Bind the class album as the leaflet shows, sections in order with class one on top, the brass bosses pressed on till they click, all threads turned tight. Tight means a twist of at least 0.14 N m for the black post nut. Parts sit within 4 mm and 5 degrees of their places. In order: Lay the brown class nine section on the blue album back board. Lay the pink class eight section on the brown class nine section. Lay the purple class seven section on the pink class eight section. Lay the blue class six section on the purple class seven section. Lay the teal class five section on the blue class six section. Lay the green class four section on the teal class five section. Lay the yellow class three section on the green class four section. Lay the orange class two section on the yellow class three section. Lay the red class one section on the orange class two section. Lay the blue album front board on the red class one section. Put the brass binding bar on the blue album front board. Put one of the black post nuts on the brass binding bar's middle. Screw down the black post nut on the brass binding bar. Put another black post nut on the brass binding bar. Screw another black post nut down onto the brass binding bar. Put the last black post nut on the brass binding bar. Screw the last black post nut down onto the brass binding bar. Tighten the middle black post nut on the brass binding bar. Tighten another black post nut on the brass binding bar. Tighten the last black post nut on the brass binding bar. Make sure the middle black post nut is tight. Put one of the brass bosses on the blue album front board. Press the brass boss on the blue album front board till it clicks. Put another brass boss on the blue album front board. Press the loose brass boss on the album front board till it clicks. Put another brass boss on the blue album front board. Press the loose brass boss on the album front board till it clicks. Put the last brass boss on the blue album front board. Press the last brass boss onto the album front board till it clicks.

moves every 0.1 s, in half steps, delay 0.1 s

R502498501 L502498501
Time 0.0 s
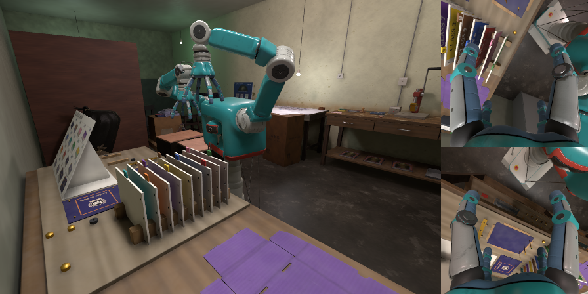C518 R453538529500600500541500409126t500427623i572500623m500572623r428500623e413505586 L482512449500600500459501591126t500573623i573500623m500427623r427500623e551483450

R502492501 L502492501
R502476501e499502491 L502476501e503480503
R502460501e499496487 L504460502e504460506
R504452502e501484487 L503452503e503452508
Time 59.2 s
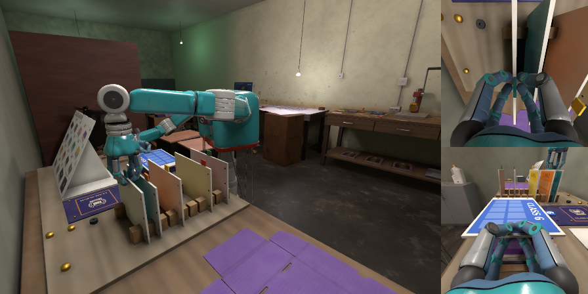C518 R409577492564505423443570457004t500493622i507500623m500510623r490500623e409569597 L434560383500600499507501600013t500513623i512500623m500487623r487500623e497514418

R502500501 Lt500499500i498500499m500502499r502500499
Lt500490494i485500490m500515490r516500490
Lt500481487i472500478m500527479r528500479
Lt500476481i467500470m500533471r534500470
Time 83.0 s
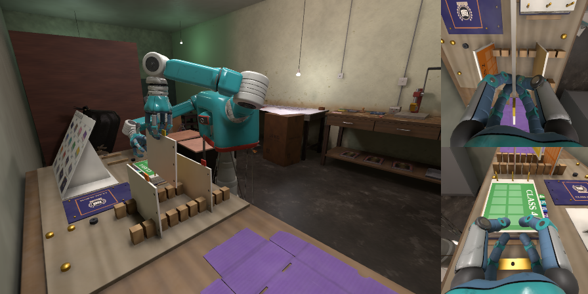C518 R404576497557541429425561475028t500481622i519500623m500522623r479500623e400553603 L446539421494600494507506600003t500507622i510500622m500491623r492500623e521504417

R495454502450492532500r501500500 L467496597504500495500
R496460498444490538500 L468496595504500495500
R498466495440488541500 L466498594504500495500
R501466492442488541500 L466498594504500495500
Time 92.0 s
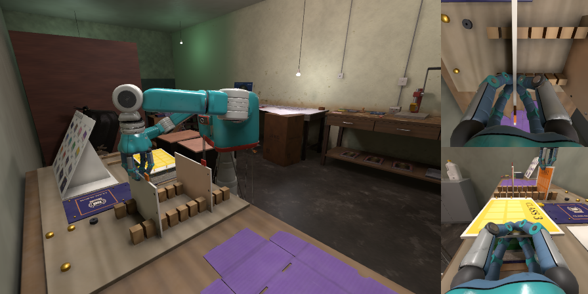C518 R409577492561509422440570461004t500493623i508500623m500509623r491500623e407567599 L440560388500600499507501600003t500509622i508500622m500492623r490500622e507514416

R504494500508500507500t499524482m499465469
R504496500506500507500t500519488i473500479m499471479r527500480
R503496499507500505500t500507496i490500494m499489494r510500494
R501498503507500505500t500499500i501500500m500501500r499500500 L502492501
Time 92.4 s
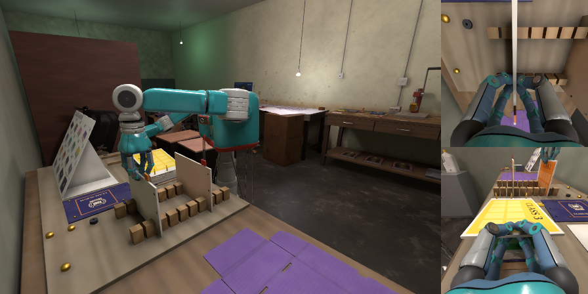C518 R410577491561517422436568465004t500492623i508500623m500510623r490500623e406564600 L440560388500600499507501600003t500509622i508500622m500492623r490500622e507514416

R498502506511500511500t500498500i502500500m500502500r498500500 L503470503499500502500
R497504507516500515500t500497500i503500500m500503500r497500500 L506442507497500503500
R497504507520500519500t500496499i504500499m500503499r497500499 L510422517491500511500
R494506509522500520500t500494499i506500499m500504498r495500499 L512416533484500517500
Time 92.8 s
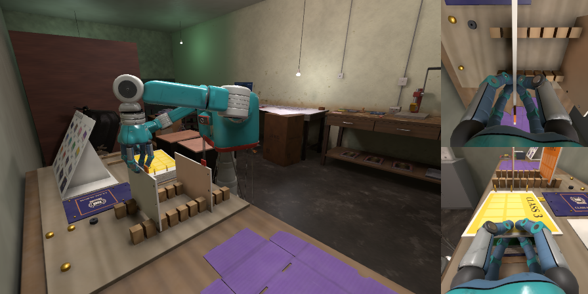C518 R409578492559529425431566471012t500489623i511500623m500514624r487500623e403560601 L441552389498600497507503600003t500509622i508500622m500492623r490500622e508512416

R490500515516500513500t500495500i505500501m500504499r495500500 L511428558484500519500
R485496520t500496500i505500501m500505499 L503450583488500514500
R482486523t500495500i506500500m500507499r495500500 L492472600496500505500e513482505
R484472519495498502500t500496500i505500500m500505500r496500500 L485488606503500497500
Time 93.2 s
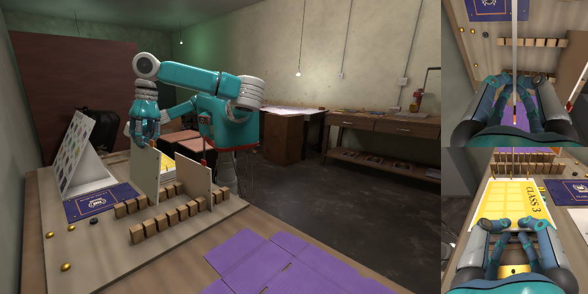C518 R406579495556541428426563477022t500483623i517500623m500518623r481500623e400554602 L441539403486598487506514599003t500509622i508500622m500492623r490500622e518506417

R486458514481496514500i503500500m500502500r498500500 L483496610507500492500
R490452509466492525500m500500501e495502522 L483496610507500492500
R495456502452490532500m500499501e502518520 L483496610507500492500
R497464497444488538500 L483496610507500492500
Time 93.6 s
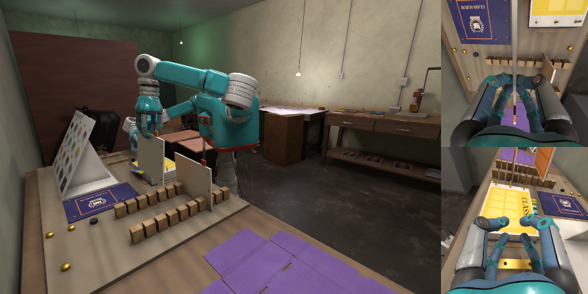C518 R403570498554535424420548464029t500480623i520500623m500522623r479500623e399553607 L437539426491599491507510599003t500509622i508500622m500492623r490500622e512504417

R500470494443488539500m500499500 L483496610507500492500
R500470494443488539500 L482496607507500492500
R506470490444486542500 L484496604507500492500
R513472484445486545500 L485496595507500494500
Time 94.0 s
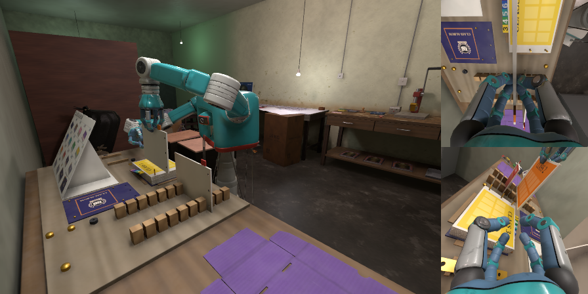C518 R403564497554519418416509447028t500480623i520500623m500521623r479500623e402561607 L433539447496600496507505600003t500509622i508500622m500492623r490500622e499504419

R517472479446484547500 L489496575504500495500
R520472478449482546500 L494496552503500497500
R520472478452484543500e514496456 L498496527e485492509
R519476480457486541500 L501496509503500499500
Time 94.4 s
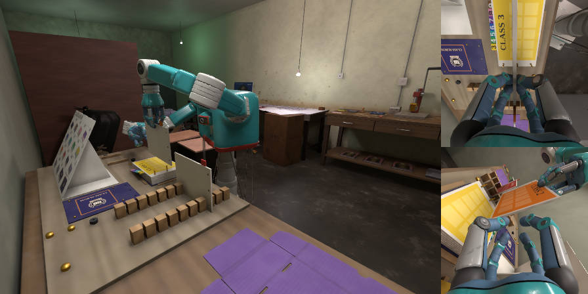C518 R406558492561504421430455444028t500480623i520500623m500521623r479500623e407566599 L430539464500600499507501600003t500509622i508500622m500492623r490500622e488504423

R514480486466488531500
R510486491476492523500
R506490496487496512500
hold
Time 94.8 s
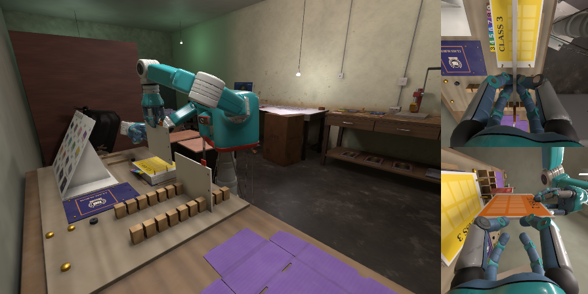C518 R409554489566500425446430453028t500480623i520500623m500521623r479500623e409564592 L430539464501600500507500600003t500509622i508500622m500492623r490500622e487503424

hold
hold
R513498501503500499500
R522496500504500500500
R524496495504500500500
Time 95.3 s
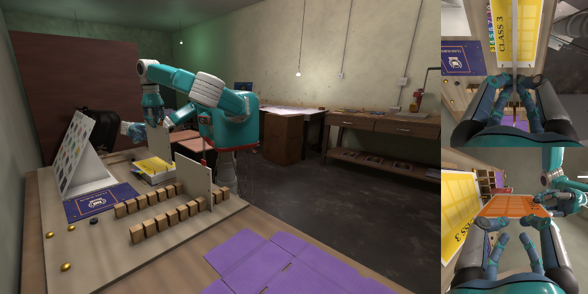C518 R409554489566500425446430453028t500480623i520500623m500521623r479500623e409565592 L430539464500600500507500600003t500509622i508500622m500492623r490500622e487503424

R521498487
R518498482
R519496480t500504500i496500500m500496500r504500500
R518496483m500495500r505500500
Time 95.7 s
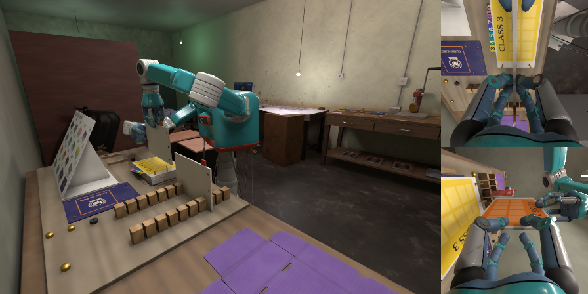C518 R414554486566501425446431451028t500480623i520500623m500521623r479500623e410565591 L430539464500600500507500600003t500509622i508500622m500492623r490500622e487503424

R516498487t500504500i495500500m500495500r505500500
R509498493t500505500i495500500m500495500r505500500
Ri495500500m500495500r505500500
Rt500505500i495500500m500494500r505500500
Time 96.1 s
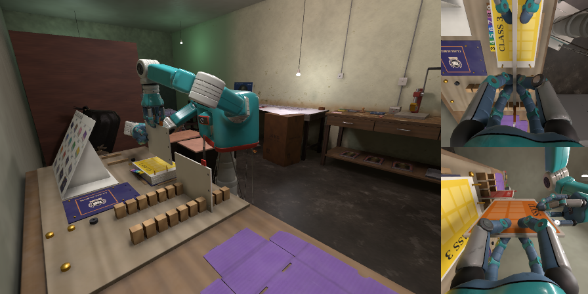C518 R416554483566501425446431451018t500485623i515500623m500516623r484500623e411565589 L430539464500600500507500600003t500509622i508500622m500492623r490500622e487503424

Rt500505500i495500500m500494500r506500500
Rt500505500i495500500m500494499r506500500
Rt500499500i494500500m500499499r501500499
Rt500506496i491500495m500489494r510500494 Lt500477483i467499470m500533471
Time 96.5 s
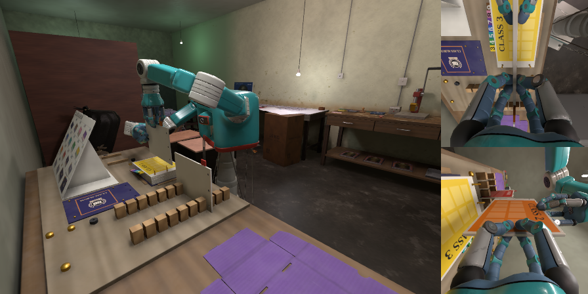C518 R416554483566501425446431451009t500489624i511500624m500512624r488500625e411565589 L430539464501600500507500600003t500509622i508500622m500492623r490500622e487503424

Rt500516490i478500485m500476484r523500484
Rt500523483i469500472m500466472r533500473
Rt500523482i468500470m500465470r534500471
Rt500522483i468500471 Lt500482488i473499479m500527480r526499480
Rr533500472 Lt500494497i490500495m500510495r510500495
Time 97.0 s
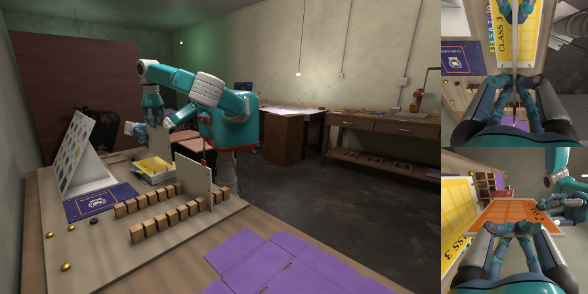C518 R416554483566501425446431452004t500492621i508500622m500510623r491500622e411565589 L430539465501600500507500600003t500509622i508500622m500492623r490500622e487503424

R502498501500500500500t500522484 Lt500501500i501500500m500499500r499500500
Lt500502500i502500500m500498500r498500500
Lt500503499i503500499m500497499r497500499
Lt500503499i503500499m500496499r496500499
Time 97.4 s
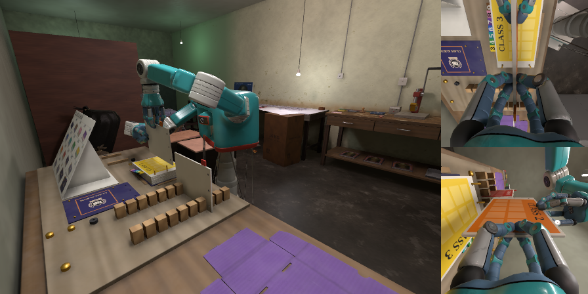C518 R416554483566501425446431452004t500492622i508500622m500510623r491500622e411565589 L430539464501600500507500600009t500512623i511500623m500489623r488500623e487503424

Lt500507500i508500500m500491500r493500500
Lt500508500m500493500r493500500
Lt500504501r496500501
Lr499500501
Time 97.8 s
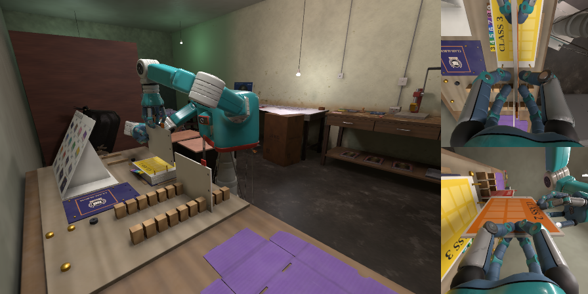C518 R416555483566501425446431451004t500492621i508500622m500510623r491500622e411565589 L430539464500600500507500600023t500519622i517500623m500482623r481500622e487503424

hold
Lt500499500
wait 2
L504494500
L513484488
L528474473
L545468453
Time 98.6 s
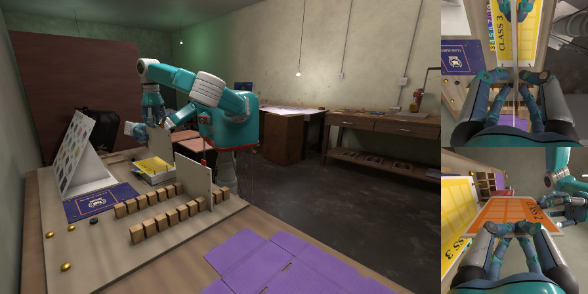C518 R416555483566502425446431451004t500492621i508500622m500510623r491500622e411565589 L431537463501600500507500600024t500519623i519500623m500481623r481500623e489503423

R502496501501500498500 L555472438
R498500504510500487500 L560488432
R495504507519502473500 L563508431
R492508510531502461500 L563518431
